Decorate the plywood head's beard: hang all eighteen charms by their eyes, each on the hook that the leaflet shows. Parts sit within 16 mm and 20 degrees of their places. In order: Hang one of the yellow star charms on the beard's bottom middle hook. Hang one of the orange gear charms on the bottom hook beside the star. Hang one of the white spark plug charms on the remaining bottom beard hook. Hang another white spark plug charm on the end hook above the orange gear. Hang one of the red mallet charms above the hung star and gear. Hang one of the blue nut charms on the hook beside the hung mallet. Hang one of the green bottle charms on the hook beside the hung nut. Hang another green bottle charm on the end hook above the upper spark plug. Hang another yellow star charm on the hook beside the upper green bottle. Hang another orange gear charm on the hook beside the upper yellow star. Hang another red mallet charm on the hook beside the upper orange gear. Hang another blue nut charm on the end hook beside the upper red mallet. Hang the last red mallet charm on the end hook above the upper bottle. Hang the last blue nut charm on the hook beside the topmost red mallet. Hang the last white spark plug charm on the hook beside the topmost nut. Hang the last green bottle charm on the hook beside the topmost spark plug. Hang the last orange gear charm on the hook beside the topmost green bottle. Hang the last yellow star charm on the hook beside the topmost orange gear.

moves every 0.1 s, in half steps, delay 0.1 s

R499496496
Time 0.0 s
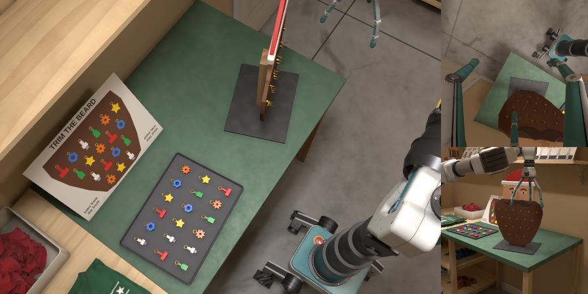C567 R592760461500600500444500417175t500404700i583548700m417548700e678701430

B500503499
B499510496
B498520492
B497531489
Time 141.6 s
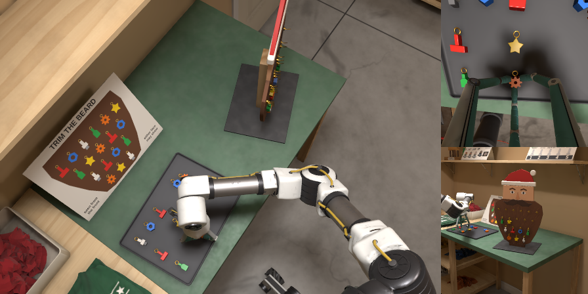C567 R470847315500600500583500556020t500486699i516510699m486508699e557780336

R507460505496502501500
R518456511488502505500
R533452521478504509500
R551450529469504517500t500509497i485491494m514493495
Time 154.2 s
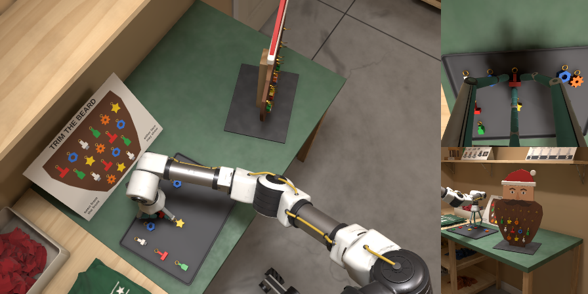C567 R436847333501600500588500547024t500483699i516509699m483510699e525769325

Rt500504500i496498500m503498500
Rt500504500i496498500m503498500
Rt500504500i496498500m503498500
Rt500504500i496498500m500501500
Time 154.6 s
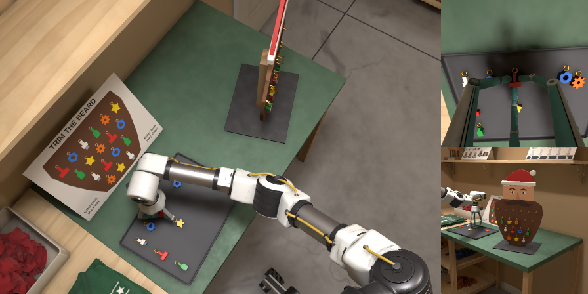C567 R436847333501600500588500547017t500486699i513507699m485508699e525769325

Rt500499500i496498500
R500500497i496498500
Ri496498500
Rt500502500i498499500m502499500
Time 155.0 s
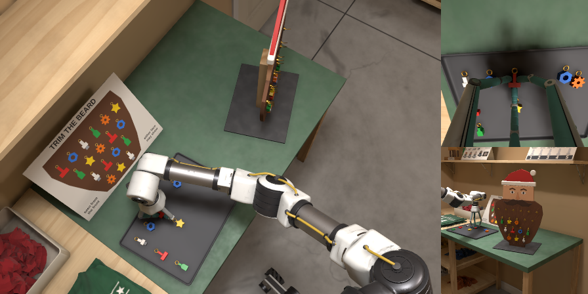C567 R436847333500600500588500547016t500486699i509505699m484510699e525769325

Rt500506498i494496497m507496497
Rt500510497i489494495m512493496
Rt500510496i487493494m514492495
Ri488494495
Rt500508497
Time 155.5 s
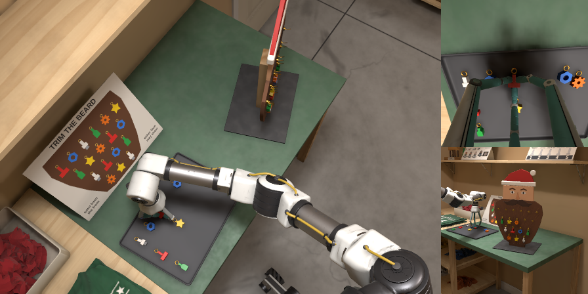C567 R436848333501600500588500547011t500490698i508504698m486509699e525769325

hold
Rt500504499i492497497m508494497
hold
R499500499
Rm509495497
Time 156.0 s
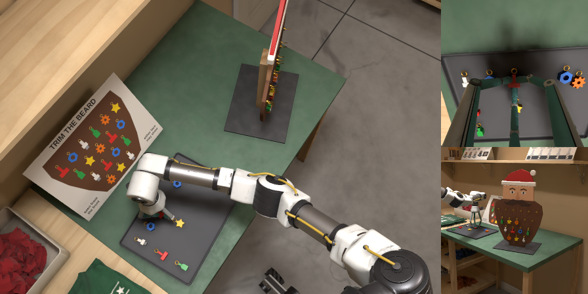C567 R436848333501600500588500547012t500489698i508504698m485508699e525769325

hold
Rt500506498i490496497m511494497
Rt500508498i489495496m513493496
Rt500508497i488495495
hold
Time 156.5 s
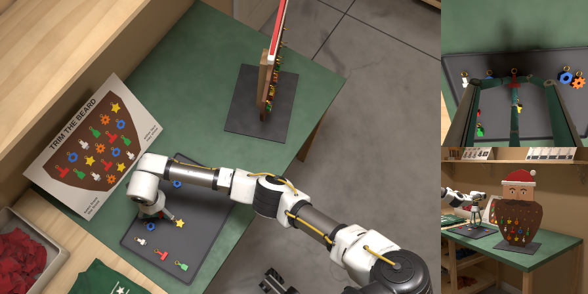C567 R436848333501600500588500547011t500490698i508504698m485509699e525769325

R501494499
R501488499
R501478499
R503468497
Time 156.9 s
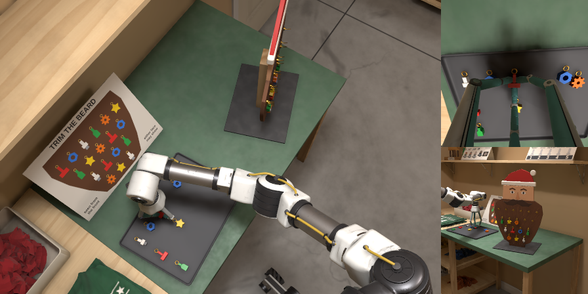C567 R436847334501600500588500547011t500490698i508504698m485509699e525769325

R508460500497500503500
R521458505491500505500
R539456513485498511500t500507498m514492495
R557460518481494517500
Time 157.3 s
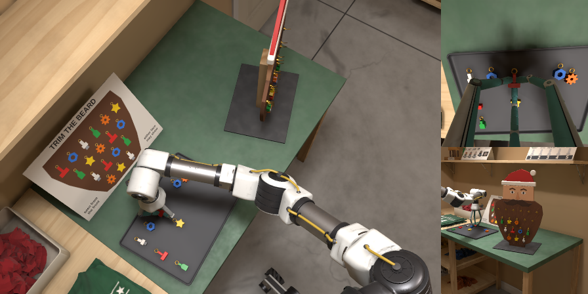C567 R438841334498600497588503547011t500490698i508504698m485509699e530769330

R577466522478492526500
R594472526477490534500e650554540
R608482524481490539500e673562527
R618488520485490543500
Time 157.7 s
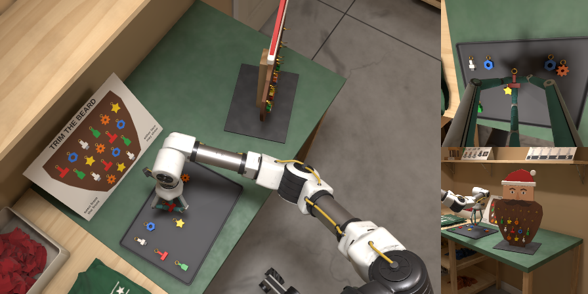C567 R452835338480596483583526549011t500490698i508504698m486508699e555778337

R628494513491492543500
R637494511495494545500
R640496511499494541500
R640496514501496537500e703502461
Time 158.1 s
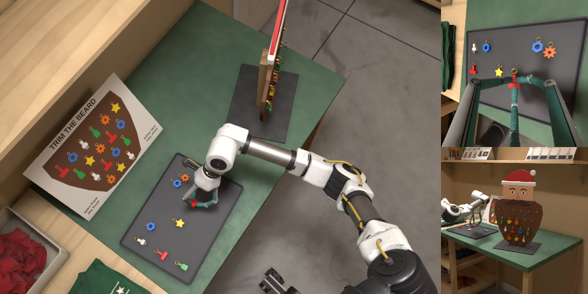C567 R471834340459588478572546551011t500490698i508504698m486508699e591785336

R636496522504498531500e683484458
R633496530506502524500e666470457
R628496543506504519500
R622496554506504516500
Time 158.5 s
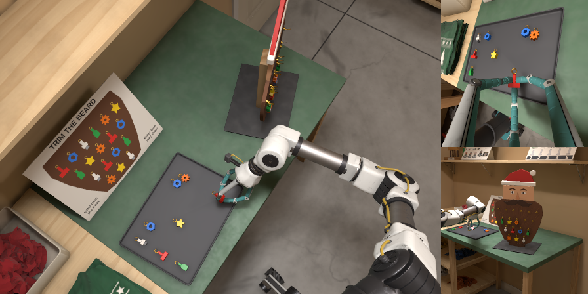C567 R493833345444580480563557553011t500490698i508504698m486508699e621781329

R614496566508504512500
R610494576508506509500
R602490583508506509500
R599488588508508509500e561464475
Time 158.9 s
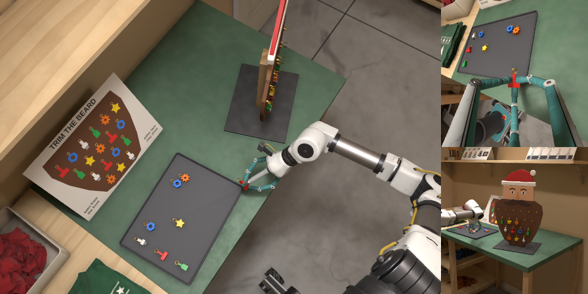C567 R513832358437576485560560553011t500490698i508504698m486508699e638771325

R595484592508508509500e547476474
R592480595507508510500
R589474595508508512500
R586472598508508515500
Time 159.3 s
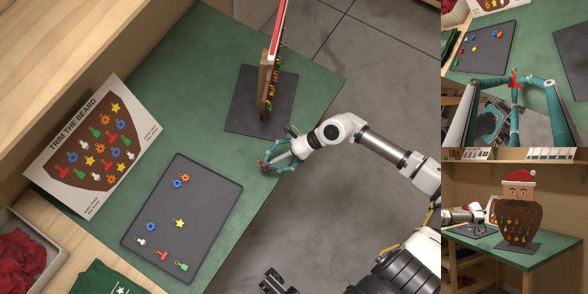C567 R531829377431572492558561553011t500490698i508504698m486508699e645767321

R582468599510508517500
R576464601512510519500
R569462605516510521500
R562460606520510522500
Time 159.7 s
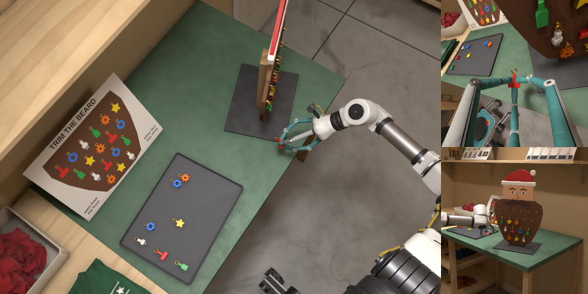C567 R544823396423564500554564554011t500490698i508504698m486508699e646768319

R550458609524510521500
R540456612527510521500i489496496m514493495
R529454615530510518500
R519454616532512517500
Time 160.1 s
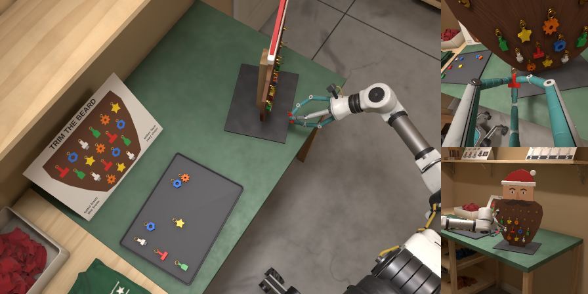C567 R551815416416553513549562561011t500490698i508504698m486509699e640772321

R509454617533512516500
R500454613533514513500
R492458604531512510500
R490462590527512506500
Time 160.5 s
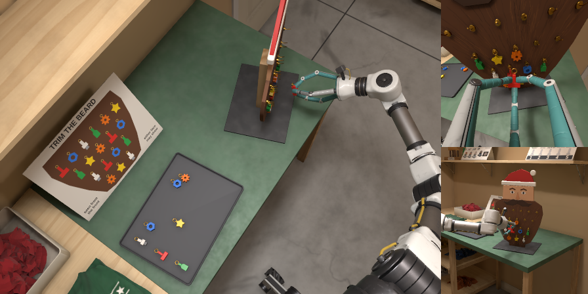C567 R552808435413543526548555568011t500490698i508504698m486509699e630775328

R490470569521510502500
R491478546514508501500
R495486524508504500500
R497490511506504500500
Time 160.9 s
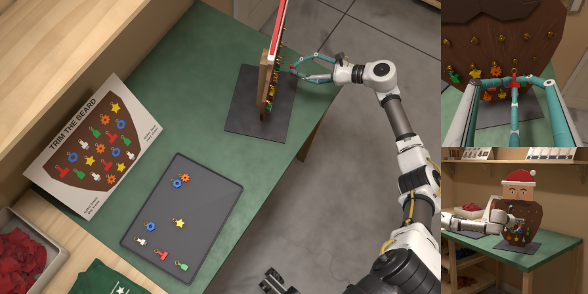C567 R550803449414537535550548572011t500490698i508504698m486509699e624774333

R500494503
hold
hold
hold
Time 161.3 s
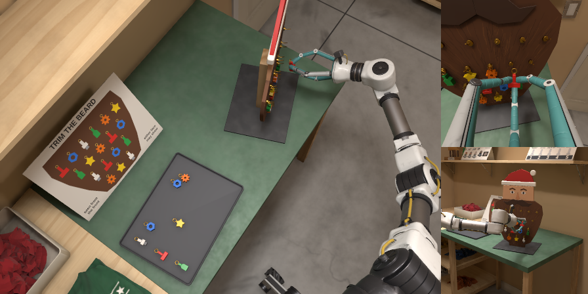C567 R550803450415537537551547572011t500490698i508504698m486509699e624775333

hold
hold
R499494493
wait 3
R496496496
